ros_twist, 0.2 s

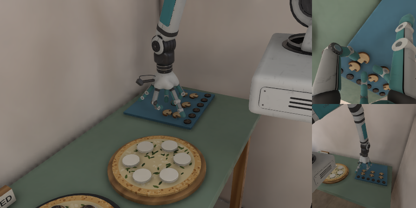R 525 -179 47, 0 0 -100, -25 -97 0, 46, tips 0 -31 132, 109 -35 133, 18 25 132, -18 25 132, -109 -35 132. Base. Camera 107 694 574, 41 -78 -47, -89 -44 -5

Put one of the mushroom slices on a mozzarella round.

twist: {linear: {x: -0.010, y: 0.003, z: 0.002}, angular: {x: 0.00, y: -0.02, z: 0.06}}
gripper: {position: 0.048}
thumb: {thumb_x: 0.000, thumb_y: 0.000, thumb_z: 0.000}
index: {index_x: 0.000, index_y: 0.000, index_z: 0.000}
middle: {middle_x: 0.000, middle_y: 0.000, middle_z: 0.000}
ring: {ring_x: 0.000, ring_y: 0.000, ring_z: 0.000}
little: {little_x: 0.000, little_y: 0.000, little_z: 0.000}
cmd_vel: {linear: {x: 0.000, y: 0.000}, angular: {z: 0.00}}
